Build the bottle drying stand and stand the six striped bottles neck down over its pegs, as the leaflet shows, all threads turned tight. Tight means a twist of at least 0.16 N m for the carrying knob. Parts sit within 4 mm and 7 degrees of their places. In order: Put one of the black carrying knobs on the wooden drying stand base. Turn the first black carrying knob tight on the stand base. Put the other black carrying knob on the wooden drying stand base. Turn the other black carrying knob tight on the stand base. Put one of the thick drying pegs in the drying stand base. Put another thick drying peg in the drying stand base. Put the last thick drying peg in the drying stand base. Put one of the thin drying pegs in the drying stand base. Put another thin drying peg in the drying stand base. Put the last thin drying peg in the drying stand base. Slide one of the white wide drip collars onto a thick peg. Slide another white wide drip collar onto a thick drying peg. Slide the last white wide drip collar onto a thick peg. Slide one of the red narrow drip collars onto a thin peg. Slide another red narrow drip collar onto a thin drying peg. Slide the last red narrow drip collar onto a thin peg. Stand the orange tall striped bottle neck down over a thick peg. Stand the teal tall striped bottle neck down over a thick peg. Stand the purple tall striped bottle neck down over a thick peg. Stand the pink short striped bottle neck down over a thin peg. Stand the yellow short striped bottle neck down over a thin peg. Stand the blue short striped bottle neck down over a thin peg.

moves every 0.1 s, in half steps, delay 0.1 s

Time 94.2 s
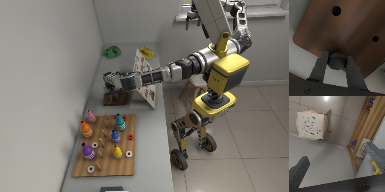C546 R590663587500600500414500450110e654619557 L432739467500600500598500518032e473653418

L500498502500608500500
L500498502500608500500e498494502
L500498502500610500500
L500498502500610500500
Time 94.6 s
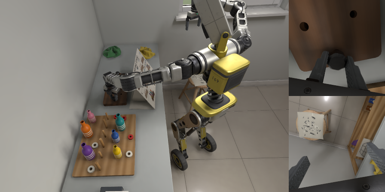C546 R590663587500600500413500450110e654619557 L432739467500600499580500440032e473652418

L500498502500608500500
L500498502500608500500
L500498502500608500500
L500498502500608500500
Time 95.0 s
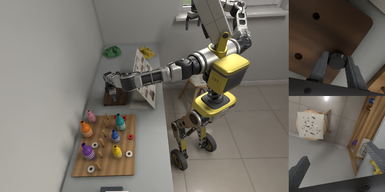C546 R589663587500600500414500450110e654619557 L432739468499600500511500401032e474653418

L500498502500610500500
L500498500500602500514
L500498500500564500500
hold
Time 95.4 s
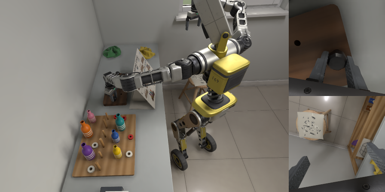C546 R590663587500600500414500450110e654619557 L432739468499600500440500420045e474653417

hold
L500502498498492500500
L502500498498454500500
L502500500500414500500e498496502
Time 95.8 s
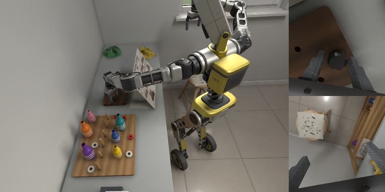C546 R590663587500600500414500450110e654619557 L432739468499600500439499421046e474653417

L500500500502396500500
L498500500502392500500
L500500500500390500500
L500500500500392500500
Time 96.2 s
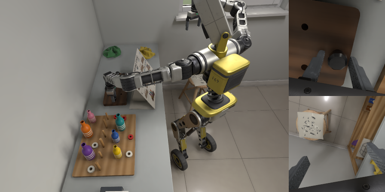C546 R590663587500600500414500450110e654619557 L432739468500600500516500401046e474653418

L500500500500392500500e499492504
L500500500500390500500
L500500502500392502500
L500502500500392502500
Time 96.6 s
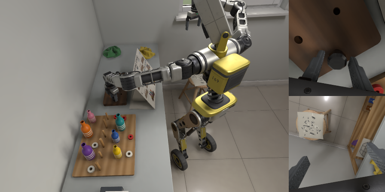C546 R590663587500600500414500450110e654619557 L432739468500600499583500444046e473652418

L500500500500392500500
L500500500502392500500
L500500500500392502500
L500500500500390500500
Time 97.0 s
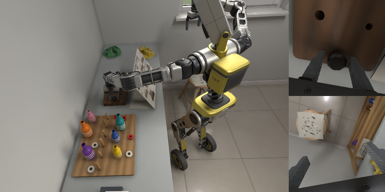C546 R590663587500600500414500450110e654619557 L432739468500600500598501522046e473652418

L500500500500390500500
L500500500500392500500
L500500500500392502500
L500500500500392502500e498492502
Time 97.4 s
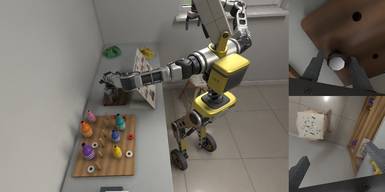C546 R590663587500600500414500450110e654619557 L432739468500600499551501586046e473653418

L500500500500392500500
L500498502502392500500
L502500498500392500500
L500500498500392500500
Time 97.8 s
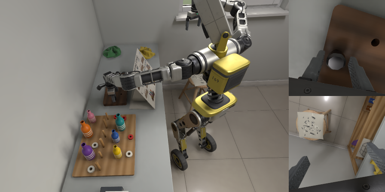C546 R590663587500600500414500450110e654619557 L432739468500600500472500596046e473652418

L500500500500390500500
L500500500500390500500
L500500500500392500500
L500500500500392500500
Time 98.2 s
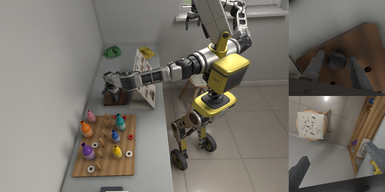C546 R590663587500600500414500450110e654619557 L432739468500600500416500554046e473652418

L500500500500392502500
L500500500500400502500e497494505
L500500500500436500500
hold
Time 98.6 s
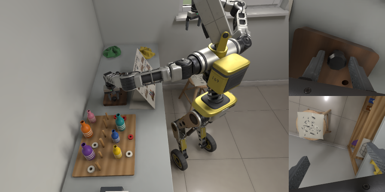C546 R590663587500600500414500450110e654619557 L432739468499600499404499472046e473651418

hold
L500500500500500500460
L500500500500500500460
L500500500500500500464
